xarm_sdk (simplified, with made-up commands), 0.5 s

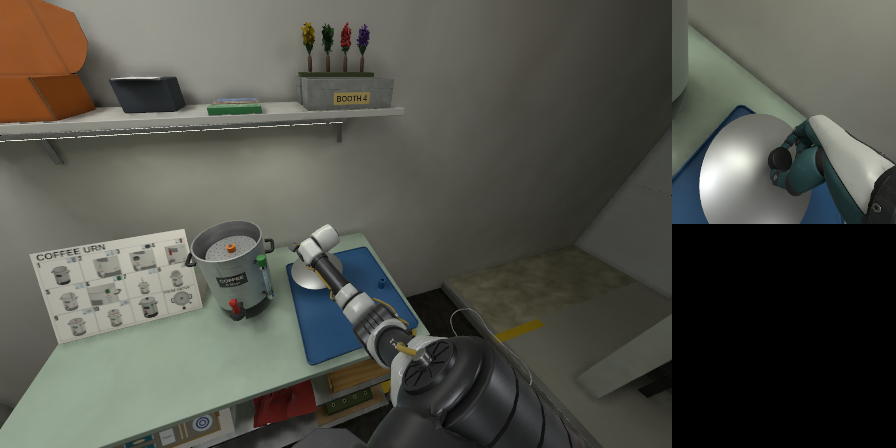R 558 -481 109, 0 -1 -100, 88 -48 0, 18, tips 15 23 124, 15 69 125, 6 44 63, -10 42 57, -22 42 51. Base. Head -46 35. Camera 61 -69 747, 56 -59 -58, -72 -69 1
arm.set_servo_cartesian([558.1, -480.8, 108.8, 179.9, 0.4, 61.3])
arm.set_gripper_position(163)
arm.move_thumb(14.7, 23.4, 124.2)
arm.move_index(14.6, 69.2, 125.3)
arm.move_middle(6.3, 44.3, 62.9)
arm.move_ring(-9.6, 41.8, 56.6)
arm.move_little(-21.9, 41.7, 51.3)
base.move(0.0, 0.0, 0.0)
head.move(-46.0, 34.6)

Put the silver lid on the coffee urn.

arm.set_servo_cartesian([566.3, -475.9, 242.2, 180.0, 0.3, 61.3])
arm.set_gripper_position(32)
arm.move_thumb(17.2, 45.0, 118.3)
arm.move_index(18.0, 47.5, 118.4)
arm.move_middle(6.3, 44.4, 62.7)
arm.move_ring(-10.6, 42.7, 55.6)
arm.move_little(-21.3, 41.0, 52.0)
base.move(0.0, -0.1, 0.0)
head.move(-45.9, 34.6)
